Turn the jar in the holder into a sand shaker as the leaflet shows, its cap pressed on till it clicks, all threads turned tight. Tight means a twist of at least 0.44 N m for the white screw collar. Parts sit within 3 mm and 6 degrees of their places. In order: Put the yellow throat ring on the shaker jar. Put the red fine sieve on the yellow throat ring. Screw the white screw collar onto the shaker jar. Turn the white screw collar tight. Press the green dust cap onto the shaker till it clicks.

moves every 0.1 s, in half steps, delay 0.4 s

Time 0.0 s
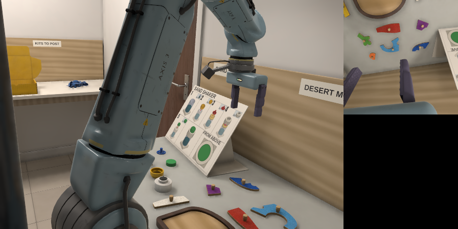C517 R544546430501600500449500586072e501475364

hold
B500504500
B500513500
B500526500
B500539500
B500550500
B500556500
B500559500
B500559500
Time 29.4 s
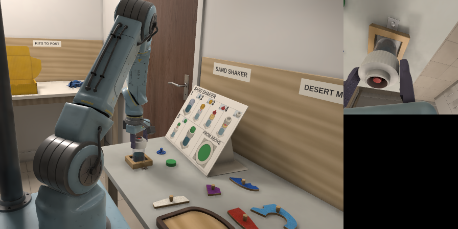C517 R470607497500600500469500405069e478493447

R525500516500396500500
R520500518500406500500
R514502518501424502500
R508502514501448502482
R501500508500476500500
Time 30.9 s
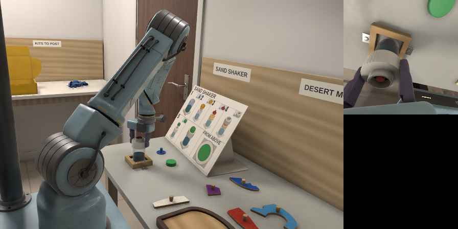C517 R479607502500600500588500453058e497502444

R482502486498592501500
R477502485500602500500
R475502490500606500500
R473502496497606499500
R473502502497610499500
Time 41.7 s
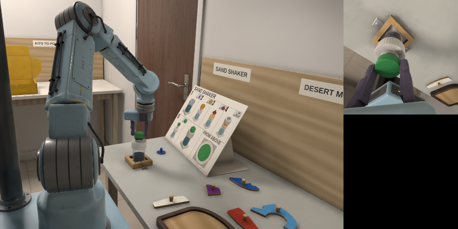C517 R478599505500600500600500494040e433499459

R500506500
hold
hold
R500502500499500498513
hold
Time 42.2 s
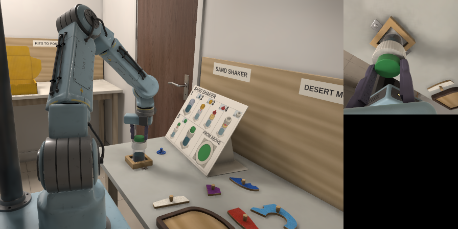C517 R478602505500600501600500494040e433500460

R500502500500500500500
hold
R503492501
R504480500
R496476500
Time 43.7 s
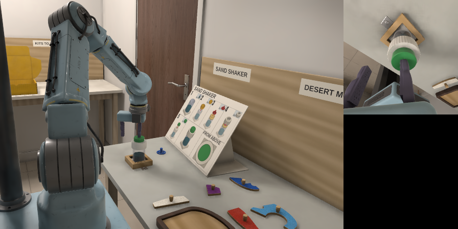C517 R471599505500600501600500494053e429498457

hold
hold
R499514498498500501518
R499492498
R499460498
R500432500
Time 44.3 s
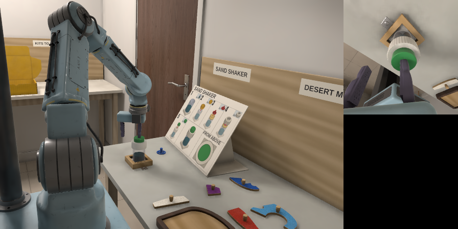C517 R471599505501600501600499494053e429499457

R498430501
R499438503
R500456500
R502474499
R500490500
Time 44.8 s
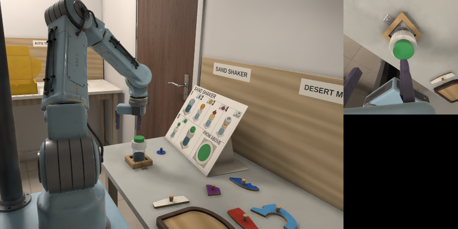C517 R471588505500600501600500494071e428493451

hold
hold
hold
hold
hold
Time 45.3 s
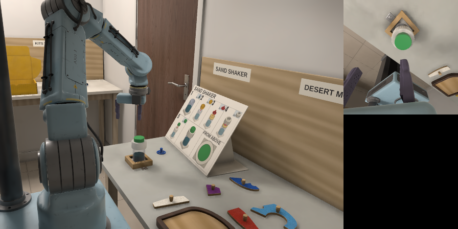C517 R471581505500600501600500494071e429491448

hold
hold
hold
hold
hold
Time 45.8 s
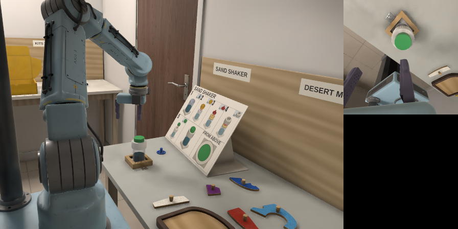C517 R471581505500600501600500494071e429491448

hold
hold
hold
hold
hold
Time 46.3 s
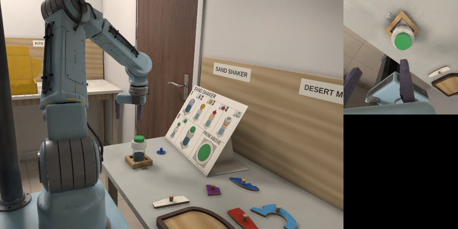C517 R471582505500600501600500494071e429491448

done
